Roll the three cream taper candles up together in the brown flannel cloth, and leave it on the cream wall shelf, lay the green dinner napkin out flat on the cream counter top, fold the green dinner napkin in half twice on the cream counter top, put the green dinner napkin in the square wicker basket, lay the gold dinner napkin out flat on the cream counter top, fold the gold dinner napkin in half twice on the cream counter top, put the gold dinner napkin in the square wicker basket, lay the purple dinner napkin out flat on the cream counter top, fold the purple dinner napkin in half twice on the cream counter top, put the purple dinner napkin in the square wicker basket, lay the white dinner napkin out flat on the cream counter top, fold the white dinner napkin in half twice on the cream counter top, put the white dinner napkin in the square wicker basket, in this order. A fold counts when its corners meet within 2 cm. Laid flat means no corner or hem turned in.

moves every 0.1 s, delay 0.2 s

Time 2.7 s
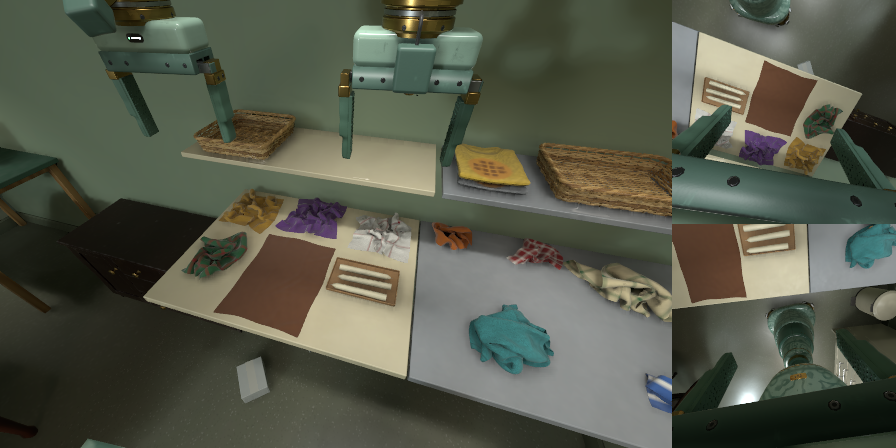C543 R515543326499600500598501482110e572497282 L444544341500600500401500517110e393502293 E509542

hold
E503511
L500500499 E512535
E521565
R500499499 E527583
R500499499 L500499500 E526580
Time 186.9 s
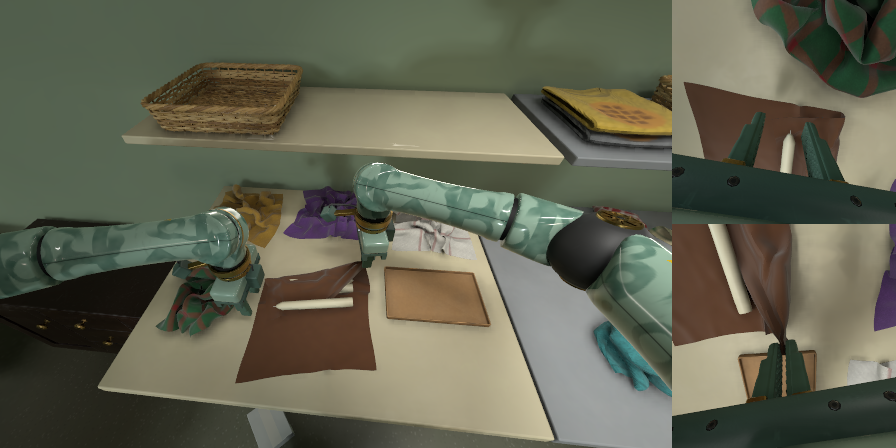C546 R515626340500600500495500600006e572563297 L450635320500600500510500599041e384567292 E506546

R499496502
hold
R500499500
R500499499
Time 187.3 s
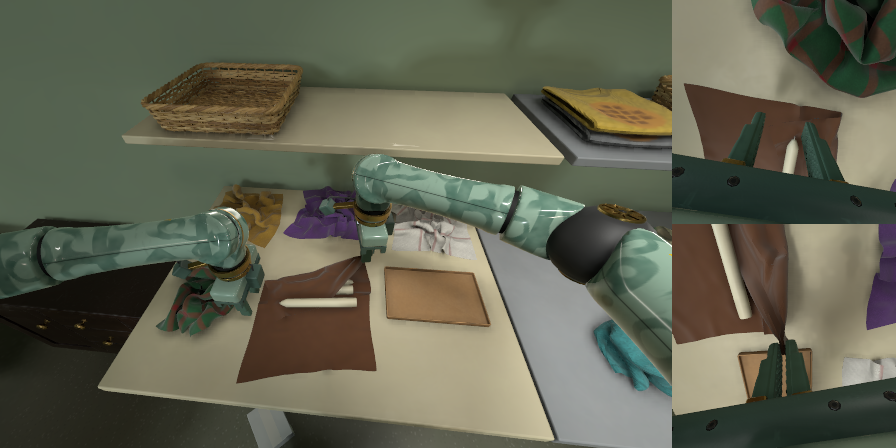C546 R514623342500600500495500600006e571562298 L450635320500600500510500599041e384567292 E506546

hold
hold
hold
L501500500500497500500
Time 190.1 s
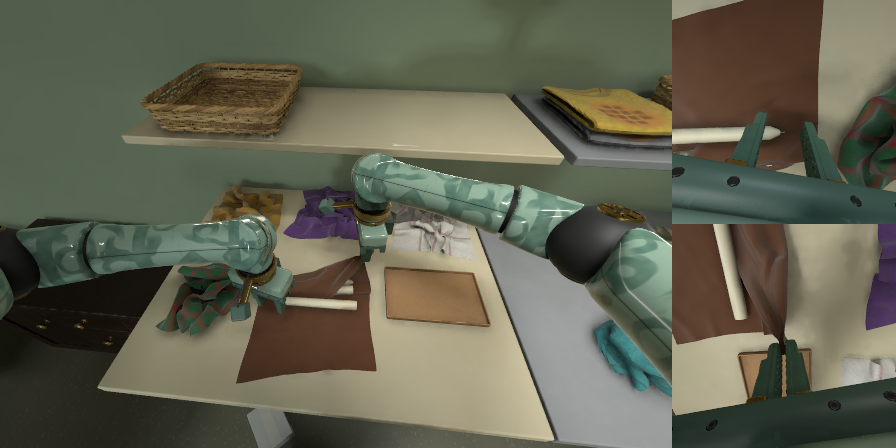C546 R514623342500600500495500600006e571562298 L461638319500600500405500532038e393568298 E506546

L505502499500483500500
L505502499500483500500
L505502500500484500500
L504502500500485500500
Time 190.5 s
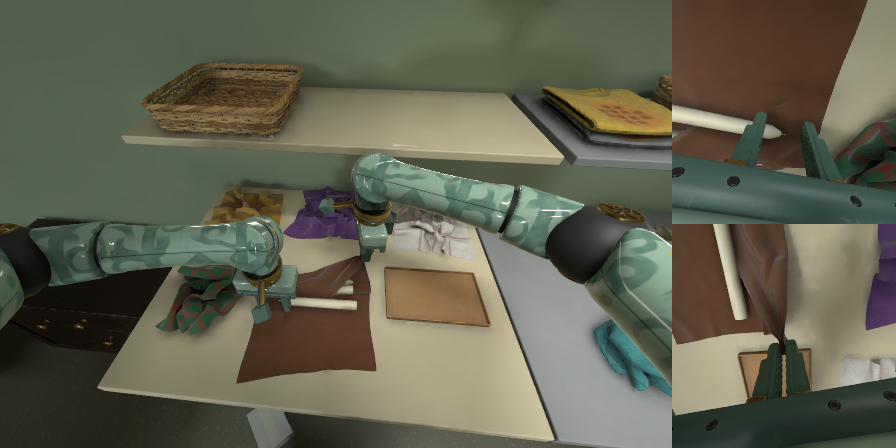C546 R514623342500600500495500600006e571562298 L463639319500600500400500506038e395569300 E506546

L503503499500486500497
L503503499500487499500
L503503499500488499500
L502503500500489500500
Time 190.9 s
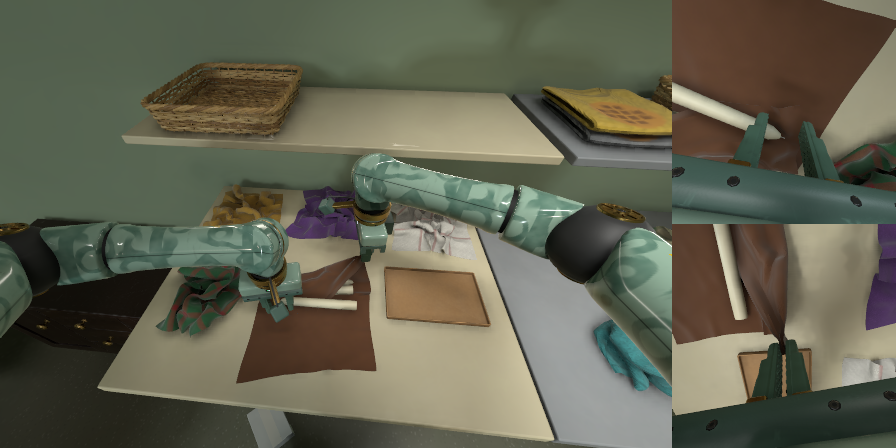C546 R514623342500600500495500600006e571562298 L465641319500600500401500483035e397570300 E506546

L502503499500490500500
L501503499500492500500
L500503499500495500500
L500505500500497500500
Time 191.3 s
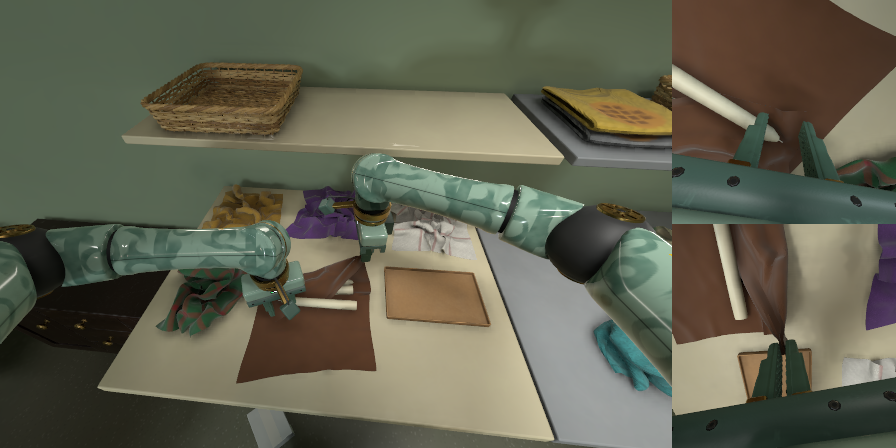C546 R514623342500600500495500600006e571562298 L466642319500600500405500468035e398570300 E506546

L500507500
L500509500
L500510500
L500509499
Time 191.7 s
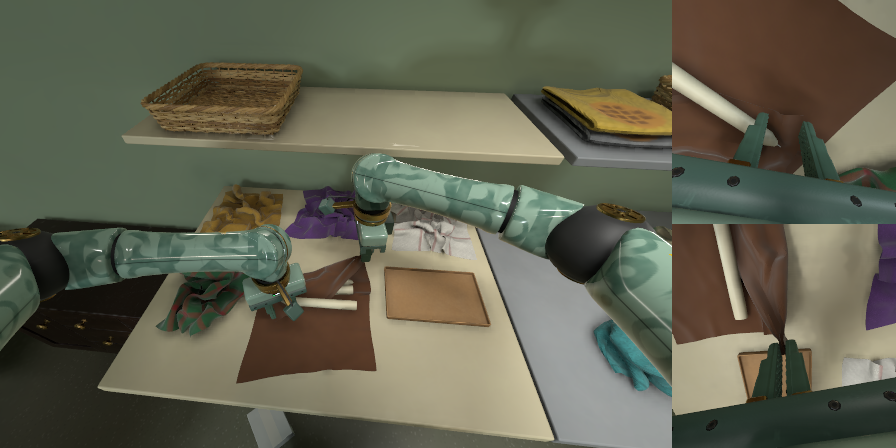C546 R514623342500600500495500600006e571562298 L466645319500600500407500464035e399572300 E506546

L500508499
L500507500
L500505500
hold
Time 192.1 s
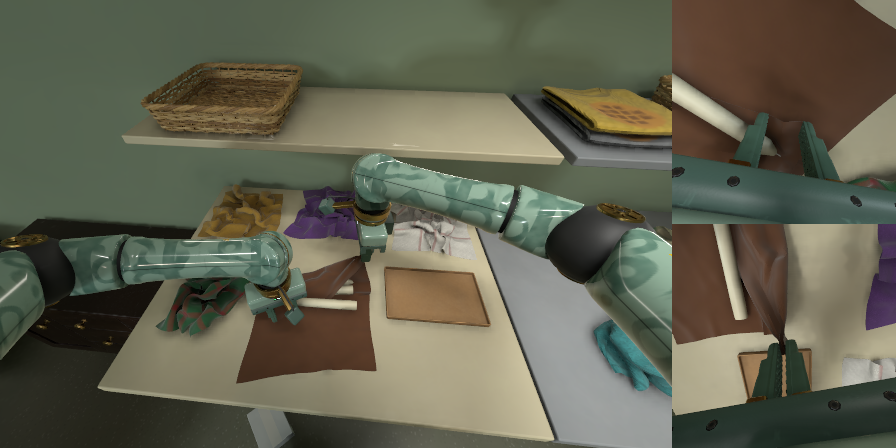C546 R514623342500600500495500600006e571562298 L466649319500600500407500464035e399574300 E506546

L501500499
hold
hold
hold
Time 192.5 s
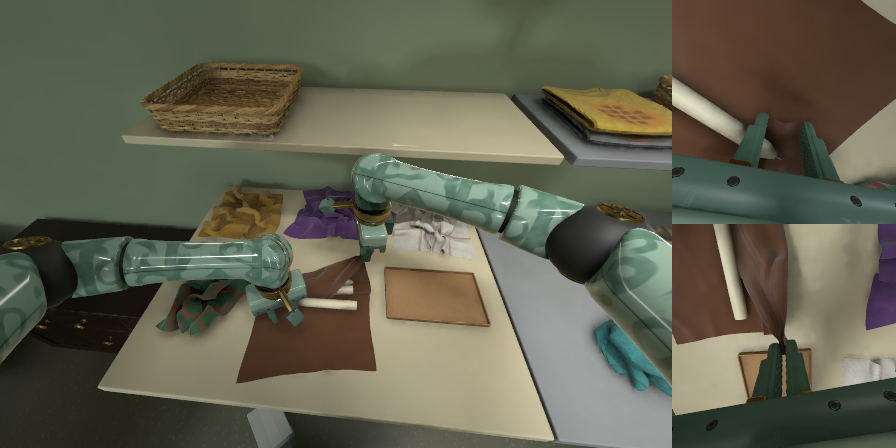C546 R514623342500600500495500600006e571562298 L466650319500600500407500464035e400575299 E506546

L500500500500500500492
hold
hold
hold
L501500500500500500495
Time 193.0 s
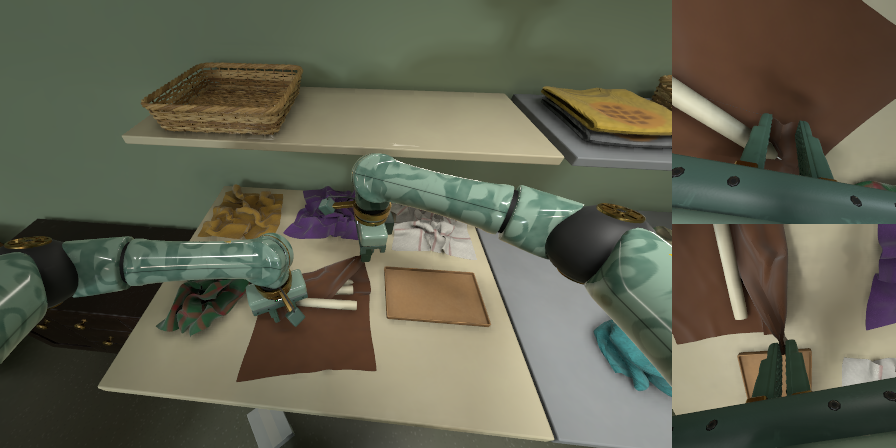C546 R514623342500600500495500600006e571562298 L466650319500600500407500464028e400575299 E506546

L502500500
L503500500500500500493
L503500501
L503500501500500500495
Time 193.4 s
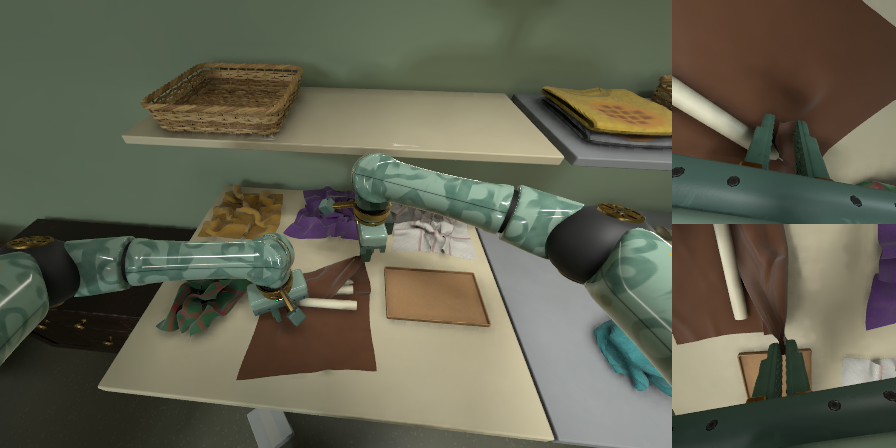C546 R514623342500600500495500600006e571562298 L466650319500600500407500464016e400575300 E506546

L503500501
L503500501500500500496
L503500501
hold
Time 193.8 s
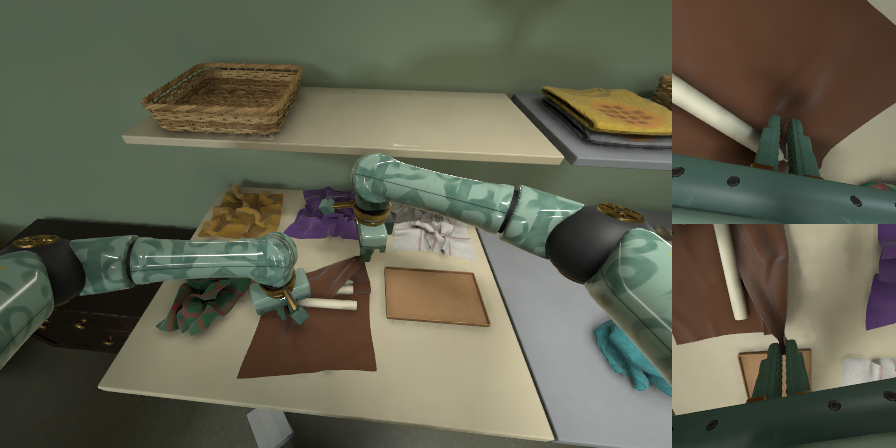C546 R514623342500600500495500600006e571562298 L468650319500600500407500464007e401575300 E506546

L501500500
hold
hold
L501500500
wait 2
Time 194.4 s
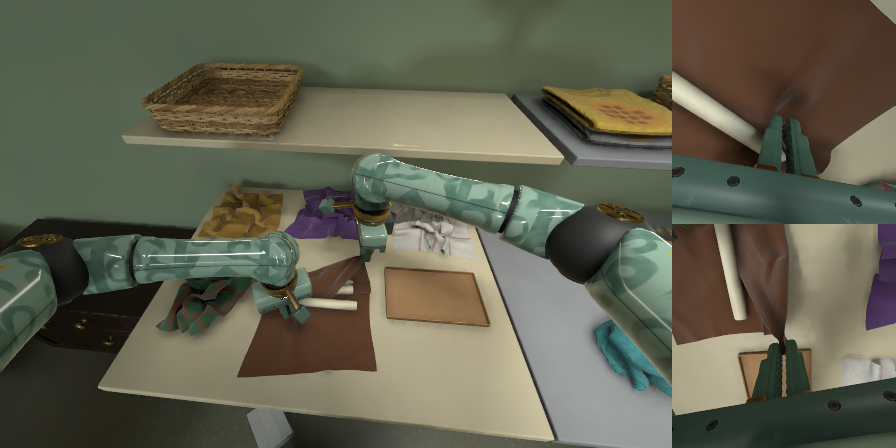C546 R514623342500600500495500600006e571562298 L468650320500600500407499464007e402575301 E506546

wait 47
L500498500500501500500
L499495501500502500500
L499492502500503500500
L499489503500504500500
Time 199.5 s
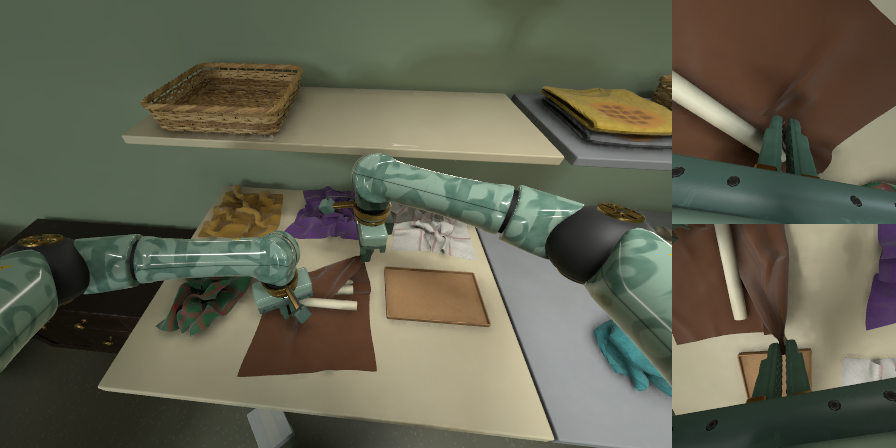C546 R514623342500600500495500600006e571562298 L469650320500600499407499465007e402575301 E506546

L498487505501504500500
L498486505500504500500
L498487504500504500500
L498488504500504500500
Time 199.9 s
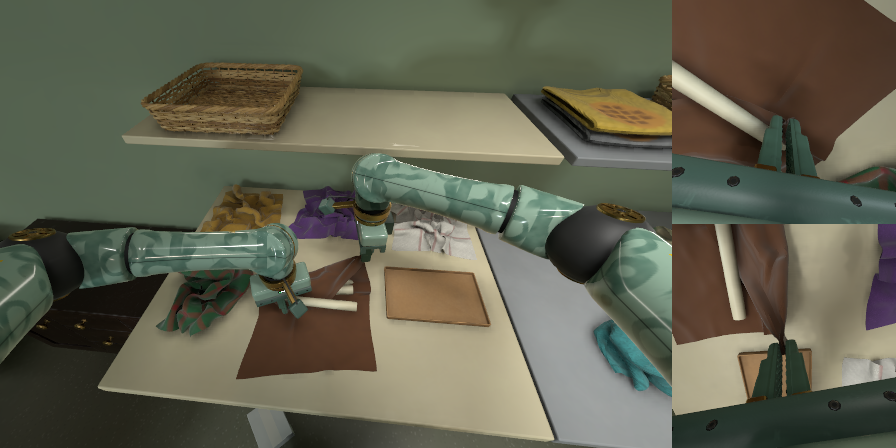C546 R514623342499600500495500600006e571562298 L468645321500600500405500469007e401573301 E506546

L498491502500503500500
L499493501500502500500
hold
L500499500
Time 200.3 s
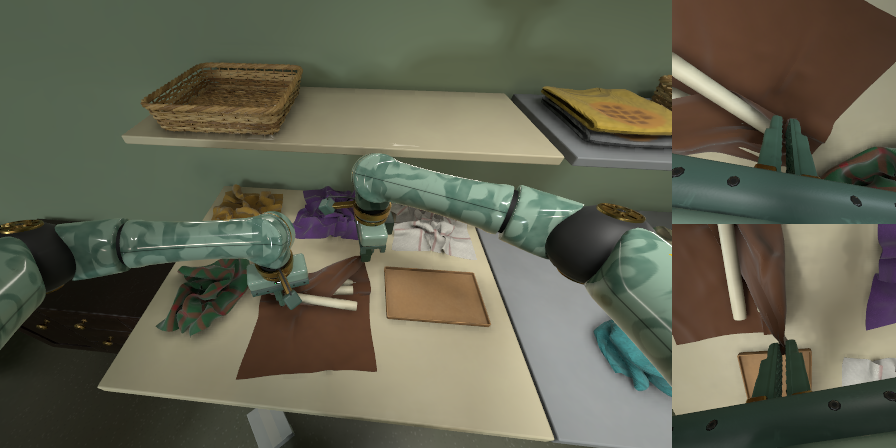C546 R514623342499600500495500600006e571562298 L467641323500600500403500475007e400570302 E506546

L500500500
hold
hold
R499501499 L498500500500502500500
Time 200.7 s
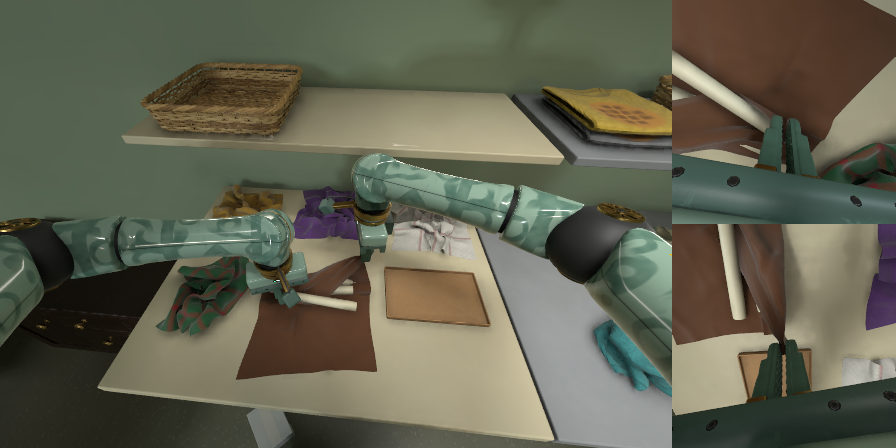C546 R514623342500600500495500600006e571562298 L467640323500600500403500476007e400569302 E506546

R498502499 L496501501500503500500
R496504499 L493502503500504500500
R495506499 L491503505500504500500
R494508498 L489504506500505500500
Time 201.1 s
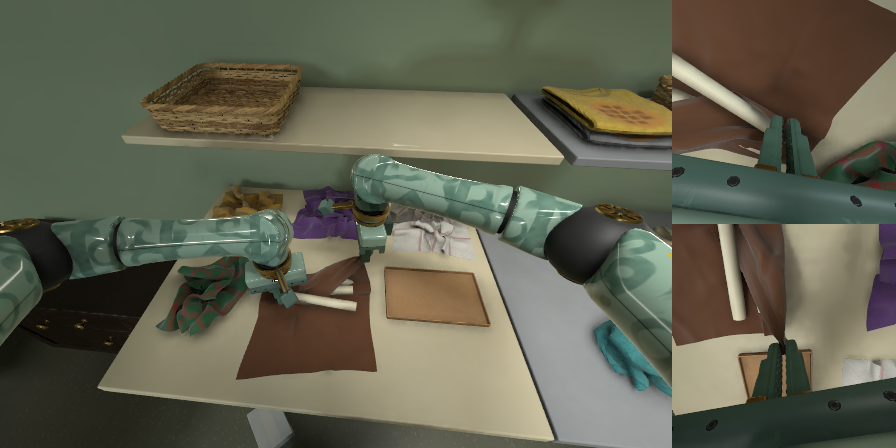C546 R513624342499600500495500600006e570562298 L466640324500600500402500478007e400569302 E506546

R494508498 L487505506500505500500
R493508499 L487505507501505500500
R494507499 L489504507501505500500
R496506499 L490502507500505500500
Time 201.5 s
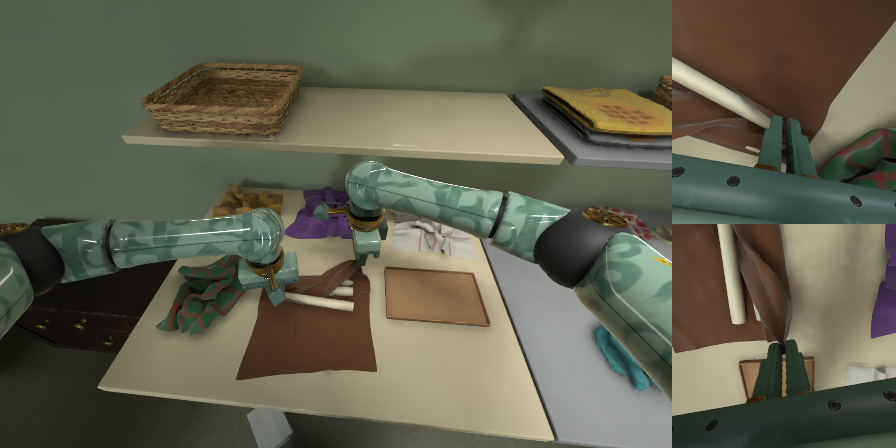C546 R511627341500600500495500600006e568564298 L462642326500600499401500485007e397570300 E506546

R497505499 L492501508500505500500
R499503500 L495500509500504500500
R500502501 L497499510500503500500
R501502503 L499498511500503500500
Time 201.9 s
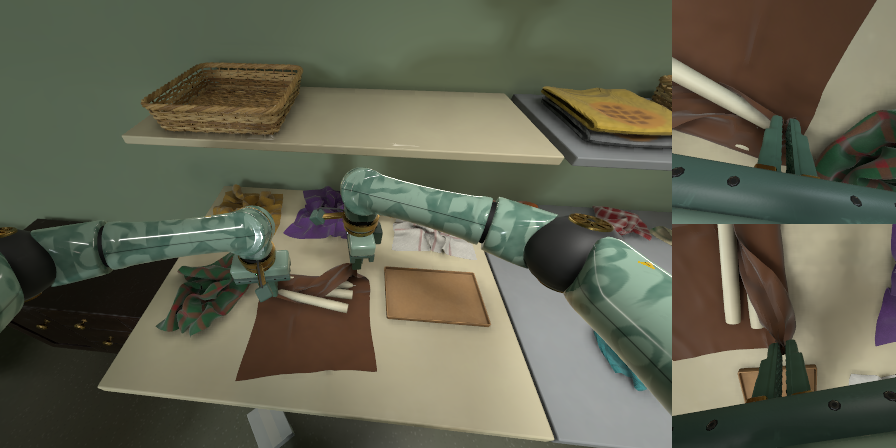C546 R509630341500600500495500600006e566566298 L457643330500600500400500493007e395570299 E506546

R501501504 L499497512501503500500
R501501505 L499496513501503500500
R501501505 L498496513500503500500
R502500505 L499496511500503501500
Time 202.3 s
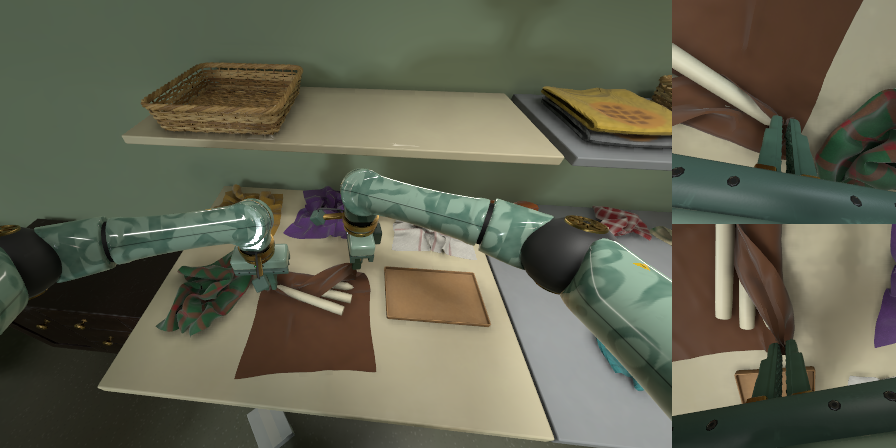C546 R509631342500600500495500600006e565566298 L456643335500600500400500497007e396570300 E506546

R502500504 L500495509
R503499503 L501492508500501500500
R503497502 L502490507
R504495502 L503487505
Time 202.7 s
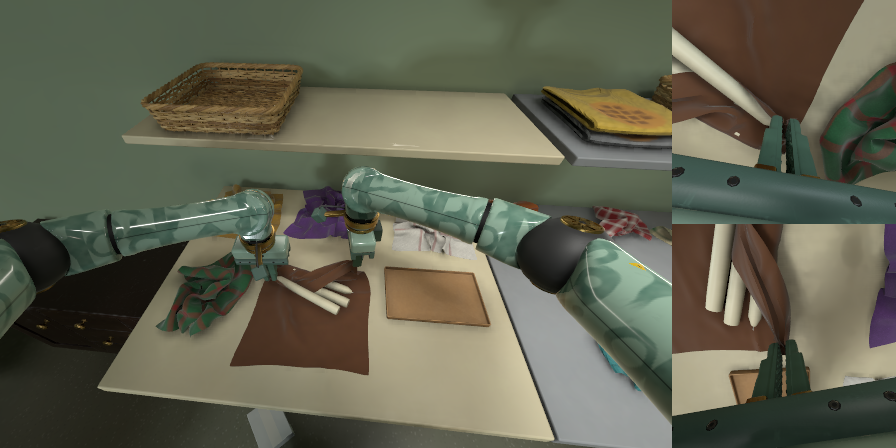C546 R510631344500600500495500600006e564566298 L456641340499600500400499501007e398569301 E506546

R505494501 L503485504
R506493501 L504483504
R506493501 L504482504
R505493501 L504483503
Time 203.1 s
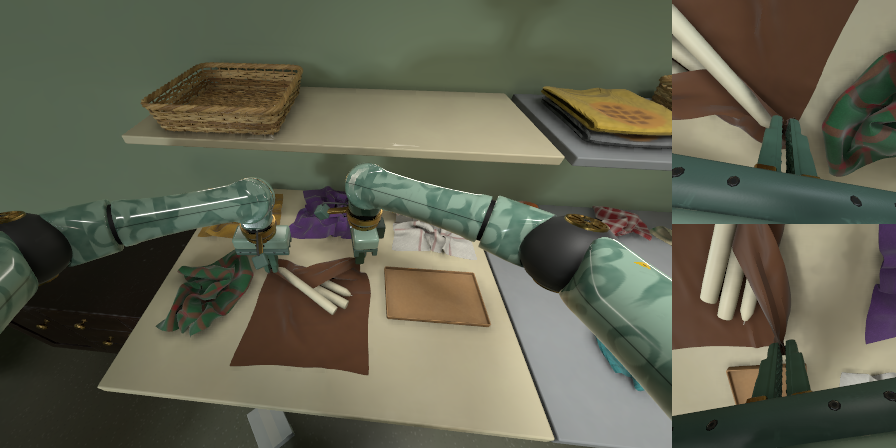C546 R512630345500600500495500600006e565566298 L457636342500600500400500502007e399566303 E506546

R504494501 L504485503
R503495500 L503489502
R503497500 L502493501
hold
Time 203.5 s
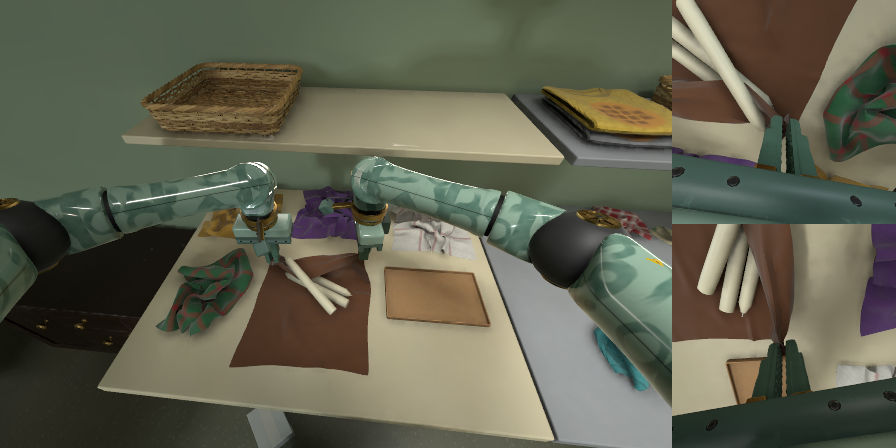C546 R514627346499600500495500600006e567564298 L459629344500600500400500502007e400563305 E506546

L500498499
hold
hold
hold
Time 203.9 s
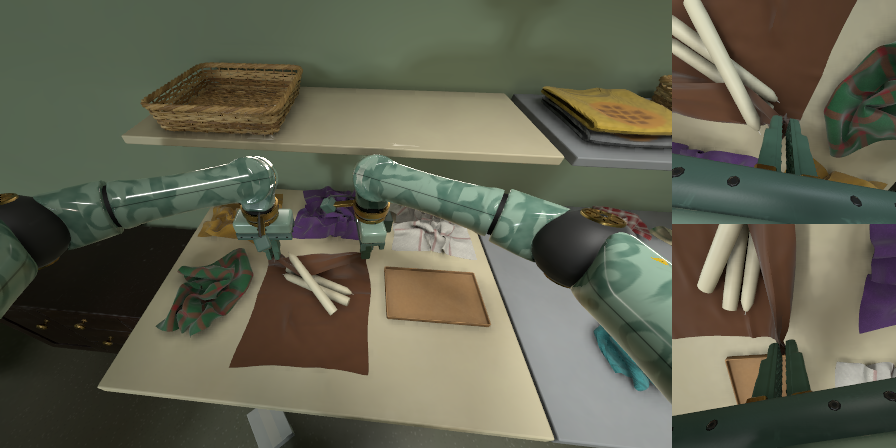C546 R514626346499600500495500600006e568564298 L460627344500600500400500501007e400562305 E506546

hold
R500501500501500499500 L499501501501501500500
R500502502502501499500 L499504503502501500500
R500505504503502500500 L498507504502501500500
R501508505503502500500 L498509506502501500500
R502510506504502500500 L498511507503501499500
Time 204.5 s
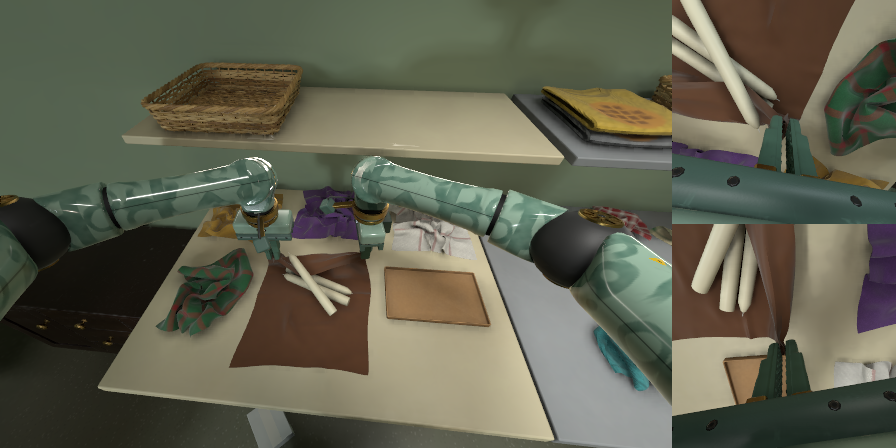C546 R514627347500600502496498600006e567564298 L459629345500600501400500502007e400562305 E506546

R501510508504502500500 L498512509504501499500
R501511509505502500500 L498513510504500500500
R501511508505502500500 L498512510503501500500
R501510508504502500500 L498511510503501500500
